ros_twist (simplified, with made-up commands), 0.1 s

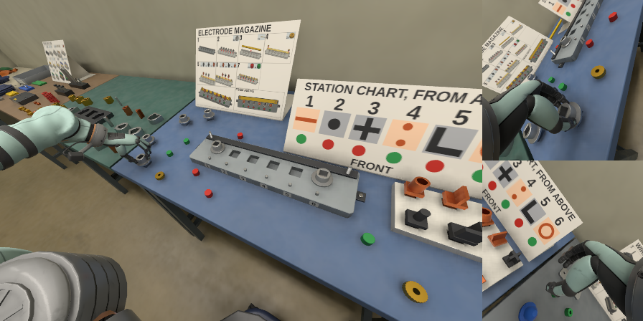R 564 -320 136, 0 0 -100, 98 21 0, 42, tips 13 12 104, 18 66 105, 3 66 106. L 385 576 33, 0 0 -100, -87 50 0, 24, tips 13 -20 104, 19 -56 105, 4 -57 105. Base. Head 30 32. Camera 234 46 389, 53 43 -73, 48 -86 -16

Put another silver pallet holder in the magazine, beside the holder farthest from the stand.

right_twist: {linear: {x: 0.000, y: 0.000, z: 0.000}, angular: {x: 0.00, y: 0.00, z: 0.00}}
right_gripper: {position: 0.041}
right_thumb: {thumb_x: 0.000, thumb_y: 0.000, thumb_z: 0.000}
right_index: {index_x: 0.000, index_y: 0.000, index_z: 0.000}
right_middle: {middle_x: 0.000, middle_y: 0.000, middle_z: 0.000}
left_twist: {linear: {x: 0.004, y: -0.008, z: 0.004}, angular: {x: 0.00, y: 0.00, z: 0.00}}
left_gripper: {position: 0.009}
left_thumb: {thumb_x: 0.000, thumb_y: 0.035, thumb_z: 0.018}
left_index: {index_x: 0.002, index_y: -0.022, index_z: 0.012}
left_middle: {middle_x: 0.000, middle_y: 0.000, middle_z: 0.000}
cmd_vel: {linear: {x: 0.000, y: 0.000}, angular: {z: 0.00}}
head: {pan: 0.00, tilt: 0.00}
